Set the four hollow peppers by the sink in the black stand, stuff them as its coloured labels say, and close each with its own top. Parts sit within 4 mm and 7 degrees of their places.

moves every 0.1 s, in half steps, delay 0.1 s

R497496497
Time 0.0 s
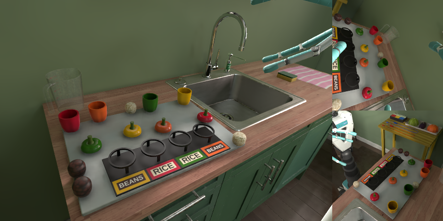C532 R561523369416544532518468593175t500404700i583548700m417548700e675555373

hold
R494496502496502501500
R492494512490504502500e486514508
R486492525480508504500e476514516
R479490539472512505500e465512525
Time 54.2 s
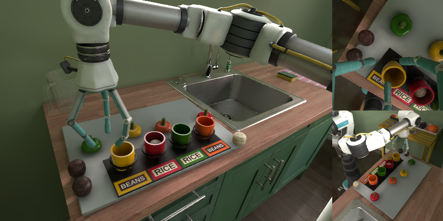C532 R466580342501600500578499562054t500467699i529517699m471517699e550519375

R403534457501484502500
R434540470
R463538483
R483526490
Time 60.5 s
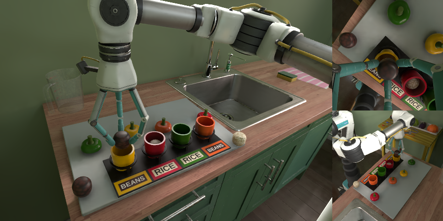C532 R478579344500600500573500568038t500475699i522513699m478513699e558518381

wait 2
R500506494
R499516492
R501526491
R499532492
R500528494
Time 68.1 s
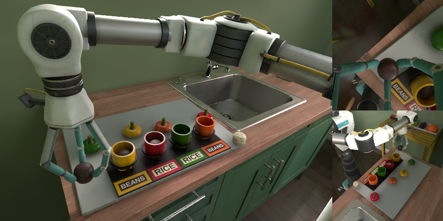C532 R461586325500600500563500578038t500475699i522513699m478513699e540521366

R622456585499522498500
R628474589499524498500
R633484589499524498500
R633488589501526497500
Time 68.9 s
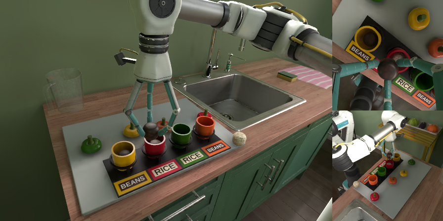C532 R499576351500600500580500560038t500475699i522513699m478513699e577517391

R630488588499526498500
R630490588502526499500
R627496587502524499500
R619506582501520497500
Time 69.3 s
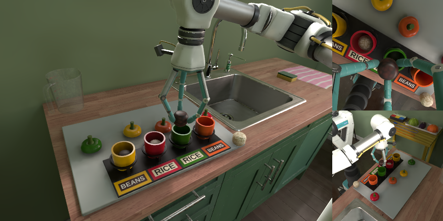C532 R519574365500600500587501549038t500475699i522513699m478513699e600519397

R605516570499516498500i492497498m508497498
R577526551
R549530532499506498500
R523524514
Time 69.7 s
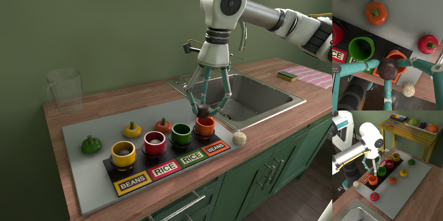C532 R536576377500600500592500540038t500475699i522513699m478513700e620522398

hold
R502504499502502499500
hold
hold
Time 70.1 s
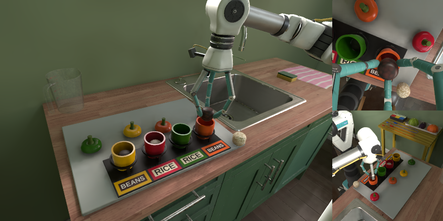C532 R539579380500600499592500539038t500475699i522513699m478513700e623524398

hold
hold
hold
R496498495
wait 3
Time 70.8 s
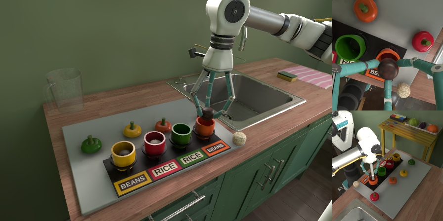C532 R539579380500600500592500538038t500475699i522513699m478513700e623524398

hold
R502498488
R507498480
R512498471
R516500465
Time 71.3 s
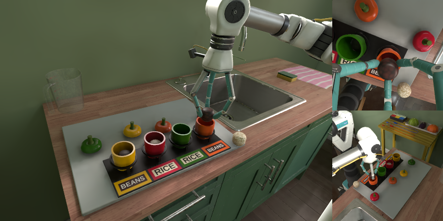C532 R539580379500600500592500538038t500475699i522513699m478513700e623524398

R517504463
R516510464
R512518471
R508526482
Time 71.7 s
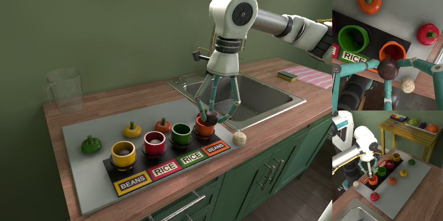C532 R542580374500600500592500538038t500475699i522513699m478513700e625524398

R503526490
R500524496
hold
R499508496i493495498
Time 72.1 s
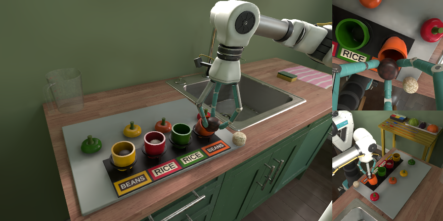C532 R543584372500600500592500538038t500475699i522513699m478513699e625526398

hold
hold
hold
hold
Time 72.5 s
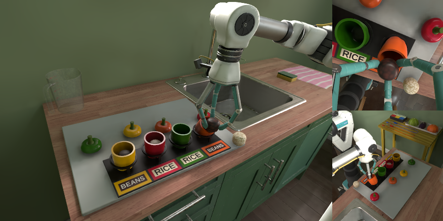C532 R543585372500600500592500538038t500475699i523513699m479513699e625527398

R498498501
R497494503
R493492509
R490494513
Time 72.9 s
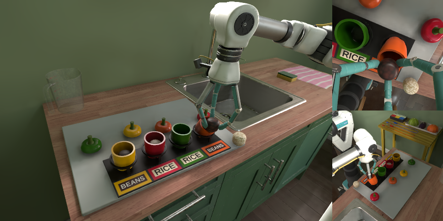C532 R542585372500600500592500538038t500475699i523513699m479513699e625527398

R489494515
R488496518
R488496520i492497498m507496498
R488498520
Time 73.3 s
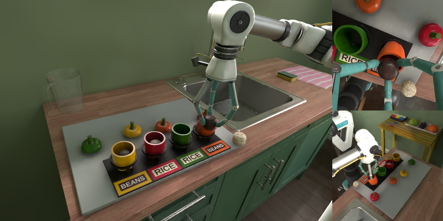C532 R541584375500600500592500538038t500475699i523513699m479513699e625527398

R488498520
R488498518
R489498515
R490500513
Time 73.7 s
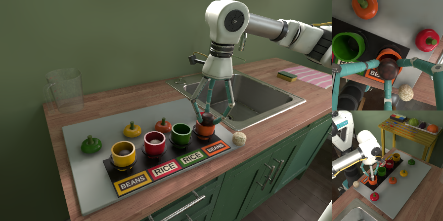C532 R539584378500600500592500538038t500475699i522513699m479513699e624527398

hold
hold
hold
hold
R501498493
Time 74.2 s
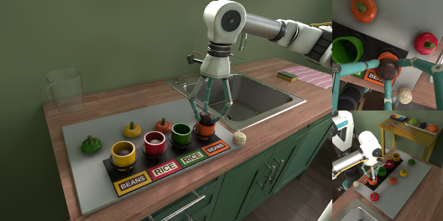C532 R538584380500600500592500538038t500475699i522513699m479513699e623527398

R503500492
R504502490
R503504492
R501504493
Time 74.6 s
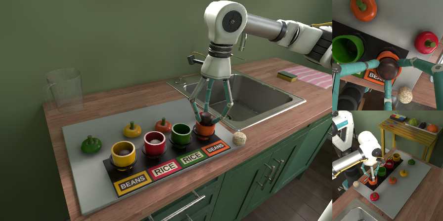C532 R539585379500600500592500538038t500475699i522513699m479513699e623527398

hold
hold
hold
Rt500504500i494497499m506497499
Rt500501500i498499500m502499500
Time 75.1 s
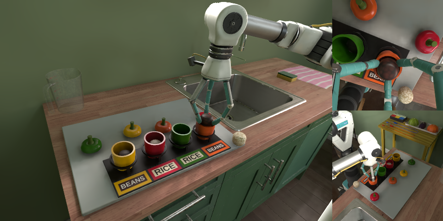C532 R539585379500600500592500538038t500475699i522513699m479513699e624528398

Rt500499500i501500500m499500500
Ri501501500m499501500
Rt500498500i502501500m498501500
Rt500497500i502501500m498501500
